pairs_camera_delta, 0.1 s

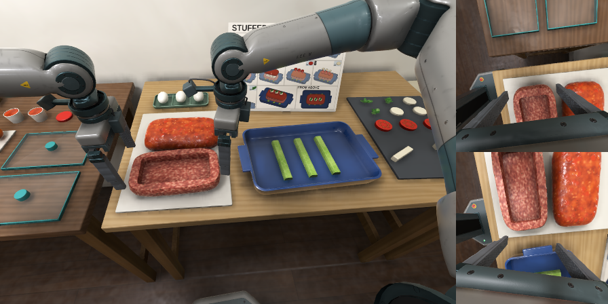R 5 -5 594, 0 64 77, 17 -76 63, 128. L -273 29 574, 0 65 76, -11 -76 64, 128. Base. Head -9 49. Camera 545, 0 -65 -76

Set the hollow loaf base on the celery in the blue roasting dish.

R: position x=-36 y=+13 z=+2 rotation rx=+0.0 ry=-7.7 rz=-9.2 | L: position x=-2 y=+4 z=+6 rotation rx=+0.0 ry=+0.2 rz=+0.1 | base forward=+0 left=+0 turn_left=+0.0
